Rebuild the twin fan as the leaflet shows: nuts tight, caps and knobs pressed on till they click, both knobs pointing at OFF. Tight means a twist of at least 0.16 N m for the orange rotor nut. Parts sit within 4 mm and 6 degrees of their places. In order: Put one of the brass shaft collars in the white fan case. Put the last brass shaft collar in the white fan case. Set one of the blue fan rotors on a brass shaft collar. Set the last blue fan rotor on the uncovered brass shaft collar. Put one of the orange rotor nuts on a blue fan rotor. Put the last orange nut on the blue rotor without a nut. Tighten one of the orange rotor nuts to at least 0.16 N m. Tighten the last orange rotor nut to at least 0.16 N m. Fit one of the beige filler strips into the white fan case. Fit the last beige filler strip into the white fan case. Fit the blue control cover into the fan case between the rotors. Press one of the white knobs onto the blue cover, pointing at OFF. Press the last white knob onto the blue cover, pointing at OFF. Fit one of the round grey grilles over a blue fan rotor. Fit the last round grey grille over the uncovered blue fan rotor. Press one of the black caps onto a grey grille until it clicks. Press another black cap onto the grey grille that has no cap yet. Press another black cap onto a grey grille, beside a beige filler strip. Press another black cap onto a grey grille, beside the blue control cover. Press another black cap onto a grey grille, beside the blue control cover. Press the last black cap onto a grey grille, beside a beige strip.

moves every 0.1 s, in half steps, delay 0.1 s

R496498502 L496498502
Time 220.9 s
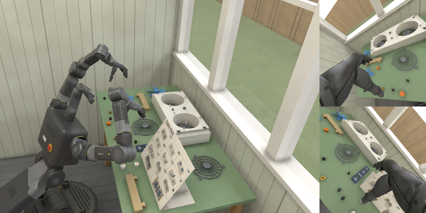C532 R471729588500600500581500558096t515488623i521606624m504606625r487607622l472604602e464736520 L444706665500600500419500442096t515512623i521394624m504394625r487393622l472396602e373706687

R496494500 L496494500
R495486498e497490499 L493486499e506496500
R492474497501500497500e497480497 L491474495501500497500e510488498
R492464497e496470495 L491464495e508478499
R493460499e497464497 L492460497e507470495
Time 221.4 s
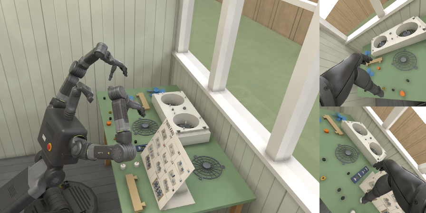C532 R471726587501600500581499558096t515488623i521606624m504606625r487607622l472604602e464734519 L443703665501600500419501442096t515512623i521394624m504394625r487393622l472396602e373705687

R496454500e496458500 L496454500e503464492
R496446500e494454502 L496446500e504460488
R496438500e495448504 L496438500e503454481
R496440502e492448501 L496442500e500454485
R496446502e490450498 L496448502502500499500e496454486
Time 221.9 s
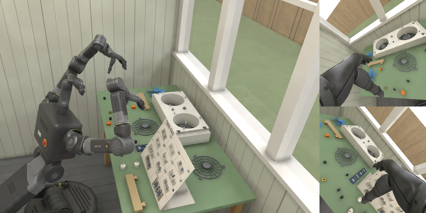C532 R470713587501600501581499558096t515488623i521606624m504606625r487607622l472604602e462722520 L442689664501600500419501442096t515512623i521394624m504394625r487393622l472396602e374695684

R498456501e491458493 L497456503e496460491
R498456501e491458495 L498454501e495460489
R498454501e491456495 L498454501e497458488
R498450501e490454496 L498452501e496456486
R496452502e490456496 L496454502e495460489
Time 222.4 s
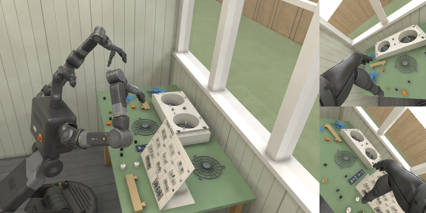C532 R470701587500600501581499558096t515488623i521606624m504606625r487607622l472604602e460710519 L442678664501600501419501442096t515512623i521394624m504394625r487393622l472396602e373684681

R496456502e491458495 L496456502e495460489
R496456502e491458495 L498458501e496460491
R498454501e491456495 L498456501e497458488
R499450503e493454499 L498452501e498458486
R499452503e492456497 L497452503e498458486
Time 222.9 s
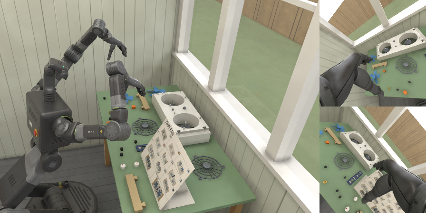C532 R470690587500600500581499558096t515488623i521606624m504606625r487607622l472604602e458699518 L442667664501600501419501442096t515512623i521394624m504394625r487393622l472396602e372674678

R496456502e492458497 L499456503e497460488
R498456501e493458499 L499456503e499460487
R498454501e493458499 L498456501e499458487
R498454501e493456499 L496454502498500501500e499458487
R498454501e493456499 L496454502e499458487
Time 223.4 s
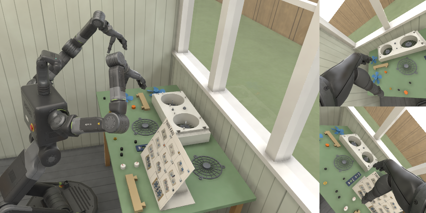C532 R470679587500600501581499558096t515488623i521606624m504606625r487607622l472604602e456688518 L443656664501600501419501442096t515512623i521394624m504394625r487393622l472396602e371663675

R497452503e494456500 L497454503e499458487
R497458503e496460500 L499460503e501462491
R497458503e496460500 L499458503e502462490
R499454503500500500500e496458500 L498454501e502458488
R498452501e496458502 L498456501e502460488
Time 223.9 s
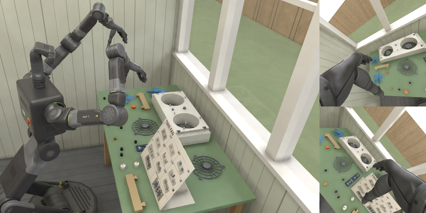C532 R471669587500600500581499558096t515488623i521606624m504606625r487607622l472604602e454677518 L443646665500600500419500442096t515512623i521394624m504394625r487393622l472396602e371653672

R498458501e498462501 L496458502e502464490
R498458501e498462501 L497460503e503464492
R498458501e499462503 L499460503e505464491
R496460502e501464502 L499460503500500500500e506466493
R496466502500500500500e500466500 L498466501e508470499
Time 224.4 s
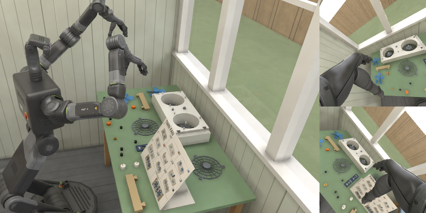C532 R471659587500600500581500558096t515488623i521606624m504606625r487607622l472604602e454667519 L444636665500600500419500442096t515512623i521394624m504394625r487393622l472396602e371644670

R496476502e502474499 L496476502e508480503
R498484501 L496486502e510492502
hold
hold
L496496500
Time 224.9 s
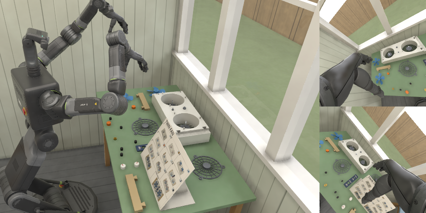C532 R471655588500600500581500558096t515488623i521606624m504606625r487607622l472604602e454662518 L444632665500600500419500442096t515512623i521394624m504394625r487393622l472396602e373640671

hold
hold
hold
R495496504
R494498507502498504500
R489502511505498507500
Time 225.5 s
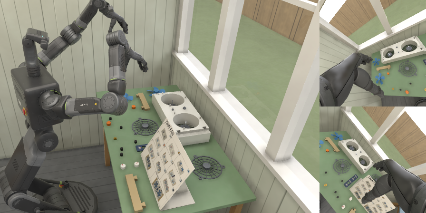C532 R471655587500600500581500558096t515488623i521606624m504606625r487607622l472604602e454662519 L444632665500600500419500442096t515512623i521394624m504394625r487393622l472396602e373640671

R485506515508496510500
R481508521512496512500
R474510526517494519500e501512491
R468510533519494525500e499512487
R461510536521492530500e499512487
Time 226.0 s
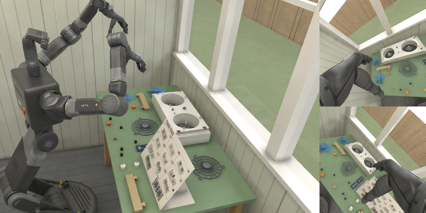C532 R468657592490599508579503561096t515488623i521606624m504606625r487607622l472604602e455664519 L444632665500600500419500442096t515512623i521394624m504394625r487393622l472396602e373640671

R455508538525492535500e500514489
R447504539529494542500e499520483
R441498540530496550500e499522481
R436488540531496559500e498518484
R435478536532498565500e497520482
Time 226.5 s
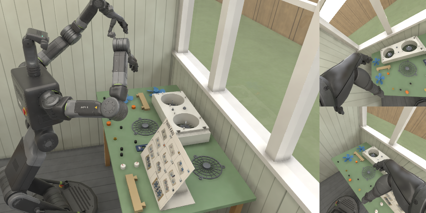C532 R455658602458587527573514567096t515488623i521606624m504606625r487607622l472604602e454667515 L444632665500600500419500442096t515512623i521394624m504394625r487393622l472396602e373640671

R436466533534500575500e497522482
R440452527532504582500e498528479
R448440522530506592500e495524478
R463428515526506599500e494526476
R482420510523508607500e492524475
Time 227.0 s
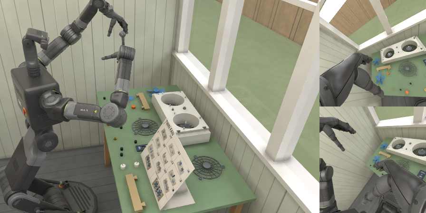C532 R440649610421542544559535573096t515488623i521606624m504606625r487607622l472604602e454673511 L444632665500600500419500442096t515512623i521394624m504394625r487393622l472396602e373640671

R505412502521508613500e492526475
R528414499516508617500e490520476
R549416497513508620500e491520478
R568426497512508621500e488512477
R582442498510508622500e490510480
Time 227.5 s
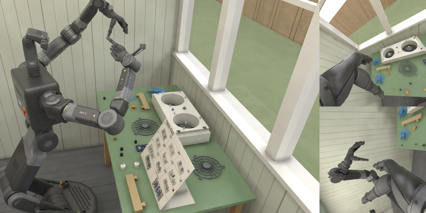C532 R443624612432447550511560579096t515488623i521606624m504606625r487607622l472604602e452678506 L444632665500600500419500442096t515512623i521394624m504394625r487393622l472396602e373640671

R594460502507508621500e487500479
R600486506502508618500e488496481
R608514509498510620500e489494485
R606546510494512620500e489496485
R602576510489514619500
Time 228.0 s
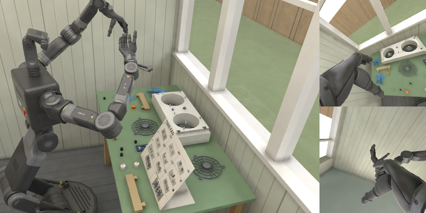C532 R467615612505413549465544582096t515488623i521606624m504606625r487607622l472604602e449678501 L444632665500600500419500442096t515512623i521394624m504394625r487393622l472396602e373640670

R589604506486514616500
R574628501484514617500
R552644495483514614500e490498487
R530652489478514609500
R508658484477516605500
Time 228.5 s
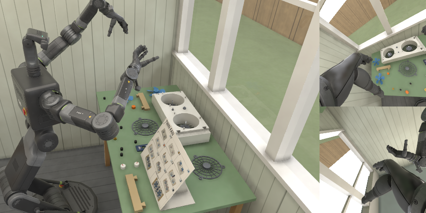C532 R494641613579466550448505585096t515488623i521606624m504606625r487607622l472604602e447677497 L444632665500600500419500442096t515512623i521394624m504394625r487393622l472396602e373640671

R484656476475516601500
R464646472475516595500e490500487
R449632465475514591500e490498487
R437616464475514584500e491498489
R429602460475512580500e492498490
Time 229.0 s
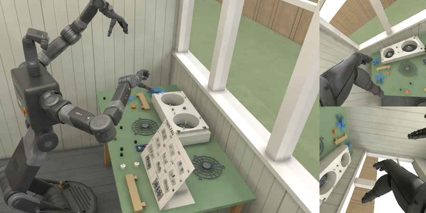C532 R493683607578550537466484593096t515488623i521606624m504606625r487607622l472604602e445678494 L444632665500600500419500442096t515512623i521394624m504394625r487393622l472396602e373640671

R425588460476510571500
R425570462477508564500
R426558464476506558500
R430544467478506551500
R437532470481504543500
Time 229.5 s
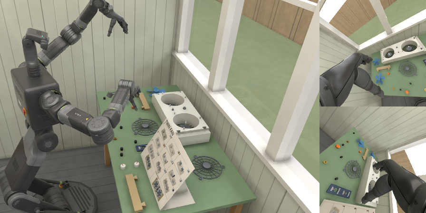C532 R472709595530594514486490598096t515488623i521606624m504606625r487607622l472604602e443679492 L444632665500600500419500442096t515512623i521394624m504394625r487393622l472396602e373640671

R446524475484504535500
R457516479487502527500e494494496
R468508485491502519500e497494497
R479502491494500511500
R488500496496500506500
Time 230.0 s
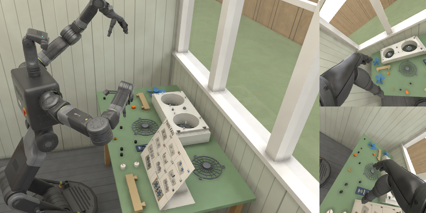C532 R459716589503600502490499599096t515488623i521606624m504606625r487607622l472604602e442679491 L444632665500600500419500442096t515512623i521394624m504394625r487393622l472396602e373640670

hold
hold
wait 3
R494496502
hold
hold
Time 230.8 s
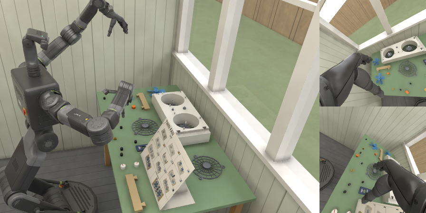C532 R457716588500600500490500600096t515488623i521606624m504606625r487607622l472604602e442679491 L444632665500600500419500442096t515512623i521394624m504394625r487393622l472396602e373640670

hold
hold
B505504496
B513510490
B523517483
B532522477
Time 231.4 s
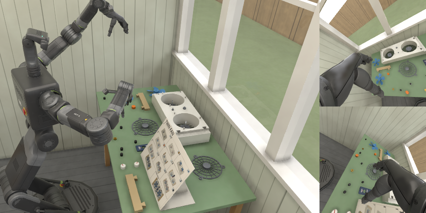C532 R458716588500600500491500600096t515488623i521606624m504606625r487607622l472604602e442678493 L445631665500600501418501443096t515512623i521394624m504394625r487393622l472396602e375640673

B540527472
B546532468
B552536464
R500498500 B555537461
B557539459
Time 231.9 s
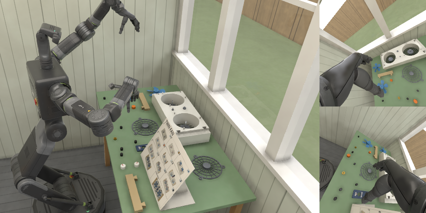C532 R467716602500600500502500600096t515488623i521606624m504606625r487607622l472604602e441678508 L462632680500600500412500452096t515512623i521394624m504394625r487393622l472396602e393640694

B557539459
B556538460
B553536462
B549534464
L495496498500500500500 B543530469
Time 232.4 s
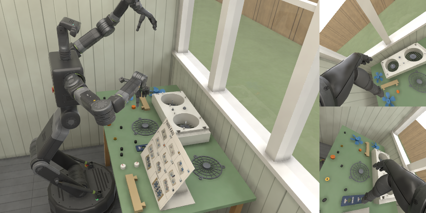C532 R481716617500600500516500599096t515488623i521606624m504606625r487607622l472604602e441679527 L488632695500600500406500465096t515512623i521394624m504394625r487393622l472396602e421640718

B536525475
B527519481
B519513486
B509506493
hold
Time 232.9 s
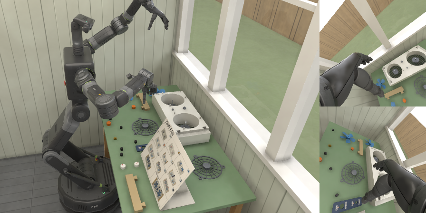C532 R491716625500600500525500597096t515488623i521606624m504606625r487607622l472604602e442679538 L505632702500600500404500473096t515512623i521394624m504394625r487393622l472396602e439640730

hold
hold
hold
hold
hold
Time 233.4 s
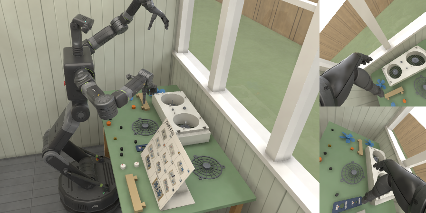C532 R490716624500600500525500597096t515488623i521606624m504606625r487607622l472604602e443679539 L504631701500600500404500474096t515512623i521394624m504394625r487393622l472396602e440640731

hold
hold
hold
hold
hold
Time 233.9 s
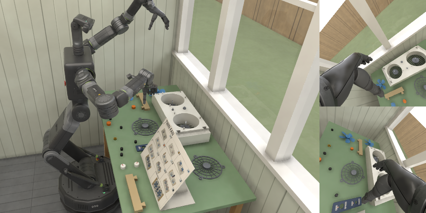C532 R491716625500600500525500597096t515488623i521606624m504606625r487607622l472604602e443679539 L505632701500600500404500474096t515512623i521394624m504394625r487393622l472396602e440640731

Lm500503500
Li498500500m500520498r500513502l500503502
Li496500500m500547483r500546492l502524507
Li495500500m502555459r502560468l506556494
Lm503537455r503547450l507560465
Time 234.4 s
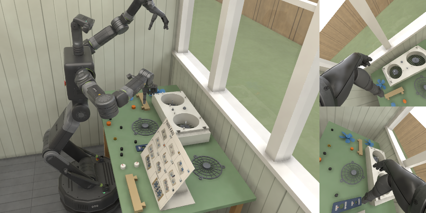C532 R491716625500600500525500597096t515488623i521606624m504606625r487607622l472604602e443678539 L505632702500600500404500474090t515512623i519395624m504420621r487414623l472404606e440640731

Li498500500m502513469r502519456l504535454
Lr501503477l501507469
Ll500499487
Lr500500498
Rm500497500 Lr500500499l500499497
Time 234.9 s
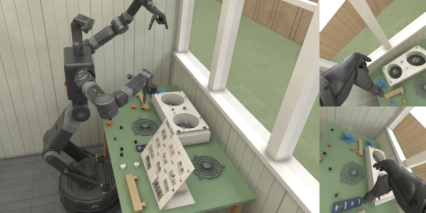C532 R491716625500600500525500597096t515488623i521606624m504606625r487607622l472604602e443679539 L505632701500600500404500474072t515512623i515395624m506456575r490460567l478461563e440640731

Ri498500500m500480498r500487501l500497502 Ll501500498
Ri496500500m500453483r500460494l502476507 Ll501500499
Ri495500500m502445459r502440468l506444494
Rm503463455r503451451l507440465
Ri498500500m502487469r503478455l504465454
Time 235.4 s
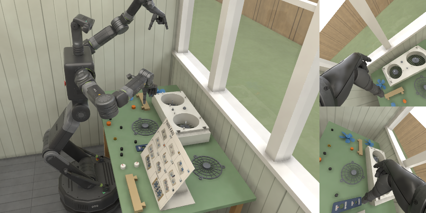C532 R491716625500600500525500597078t515488623i517606624m504557605r487562612l474573609e443679539 L505632701500600500404500474072t515512623i515394624m506456575r490460566l479461560e440640731

Rr501496477l501493469
Rl500501487
Rt500501500i500499500r500500497l501501495 Lt500499500i500501500
R494502502500498500500t500506502i500493502 L493506503500502500500t500494502i500506502
R489508500500496500500t500511501i500488501 L487516501500508500500t500489501i500511501e501512528
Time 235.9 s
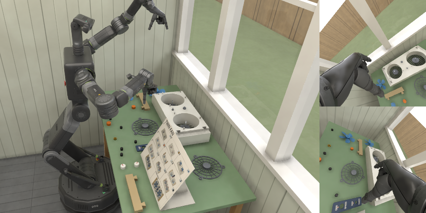C532 R491716625500600500525500597072t515488623i515605624m506544575r490540568l478539562e443679539 L505632701500600500404500474072t515512623i515395624m506456575r490460566l479461560e440640731

R482520499500492500500t500514500i500485497 L477538501500516500500t500486500i500515498e501524558
R474530500500488500500t500511498i500489494 L465558499500524500500t500489497i500511495e497536581
R462546498500482500500t500509493i500489486 L452584500500534500500t500491493i500510488e489546604
R453560496500476500500t500511486i501489486 L441602499498542501500t500489486i501512485e474546615
R446570495500472500500t500510485i501490490 L434614497498546501500t500490485i501511488e459542615
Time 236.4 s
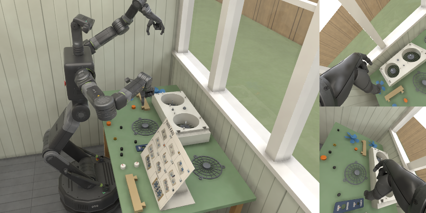C532 R486722624500600500517500599043t515506622i515584618m506544575r490540566l479539560e441681537 L499643701501600501401501489043t515494621i515415619m506456575r490460566l479461560e440647747

R441576494500468500500t501510489 L433620496498548501500t501489490i501509495e464554600
R439578493500468500500t500504495 L433620496499548503500t500496496i500502499e474570583
R439580493500468500500t500503499i500497500 L435618495499548503500t500497499i500502500
R439582495500468500500t500501500i500499500 L435618495498548501500
R441580494500468500500t501505499i501495498m500500498r500501499l500500499 L435616495498548501500t501497499i501505499m500500499r500500499l500500499
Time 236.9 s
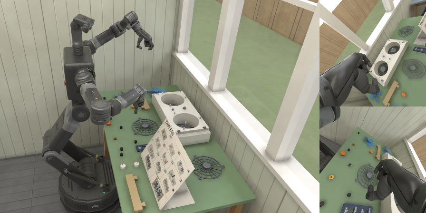C532 R472741622500600500491500600025t516518607i516573608m506544575r490540566l479539560e435685535 L483673700500600501404500529025t516481607i516427608m506456575r490460566l479461560e432662770

R437582494498468501500t500502500i500499500m500499500r500501500 L436620497498548501500i500501500r499500500l500499500e476600547
R439580495500468500500t500502499i500497499m500499500 L436616497498548501500t500498499i500503499r500500499
R439580495500468500500t500498500i500501501m500500501r500500501 L436616497499548503500t500502500i500498500r500500501l500500501
R439582495500468500500t501500500 L436618497501548502500t500500501m500500501
R441580494500470500500 L438618496500546500500
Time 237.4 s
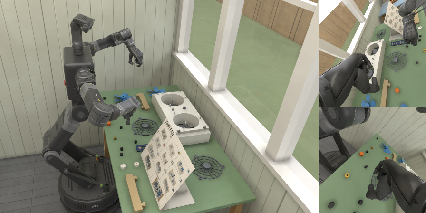C532 R459760621500600500466500594020t516522606i517570607m506543574r490541566l479539559e436688535 L469699698501600500421500561020t517478606i517430607m506456574r490460566l479460560e425685782

R444582495500470500500t500501500 L438618496498546501500
R450580495500474500500 L436618497498548501500
R459578495500478500500 L438616498500548500500l500500499
R471570497500484500500 L438618496500546500500t500500499
R480562498500488500500 L438618496500546500500
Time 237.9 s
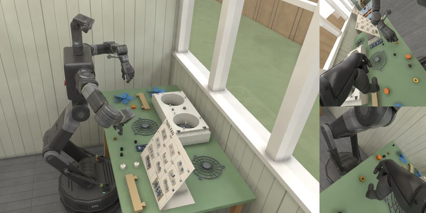C532 R445783619500600500443500582020t517522606i517571608m506544575r490540566l479539559e443693539 L452732697500600500456500590021t517478607i517428607m506456575r490460567l479461560e413704788

R489548500 L438616496500546500500
R494536500e508524510 L438614498500546500500e465542499
R498522501 L438616496500546500500
R500512500 L438618496500548500500
L442612496498544501500
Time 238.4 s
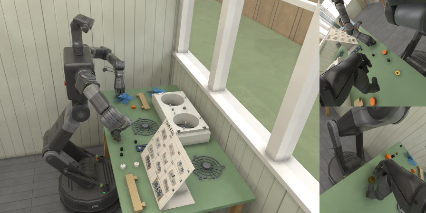C532 R441795619500600500439500579020t517522606i517571608m506544575r490540566l479539559e448699543 L437761695500600500494500600021t517478606i517428607m506456575r490460567l478461559e403717788

R501500502 L451602497500538500500
L464582498500528500500
L473564498500520500500
L487536501500510500500
L494516500
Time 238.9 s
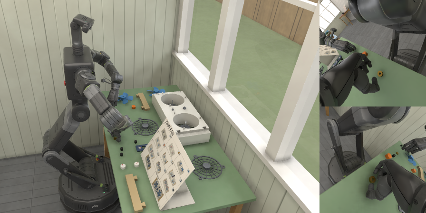C532 R442795619500600500439500579020t517522606i517571608m506544575r490540566l479539559e448699543 L425785694500600500523500597021t517478606i517428607m506456575r490460567l478461559e399726785

hold
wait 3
L501498502
R502500499 L502496504
hold
R503500501 L501498502
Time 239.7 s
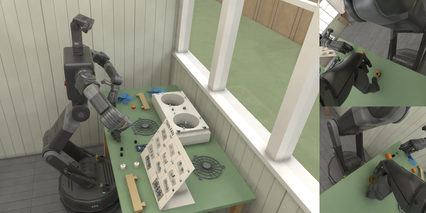C532 R442795619500600500439500579020t517522606i517571608m506544575r490540566l479539559e448699543 L425787694500600500525500597021t517478606i517428607m506456575r490460567l478461559e399727785

hold
hold
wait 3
R497498499 L501508497500502500500
L503520497
R499500498 L501528497
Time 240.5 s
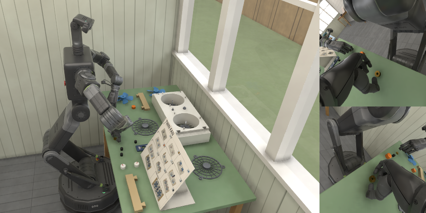C532 R442795618500600500439500579020t517522606i517571608m506544575r490540566l479539559e448699543 L425788694500600500525500597021t517478606i517428607m506456575r490460567l478461559e399727784

R500504500499498498500 L500530500
R500508500 L498528501
R498508501 L501522502499500498500
R500508500 L501514502
Ri499502501 L500508500
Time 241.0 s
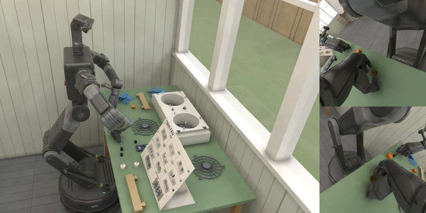C532 R442796618501600500438500579020t517522606i517570606m506544575r490540566l479539559e448699543 L425794694500600500526500597021t517478606i517428607m506456575r490460567l478461559e399730783

Ri499502502 L500504500
hold
Rt500500501i499502502
Ri499503503
hold
Rt500500501
hold
Rt500500501i499504503
hold
Ri499504504
Rt500500501
Ri499505504
Rt501503500i500500502
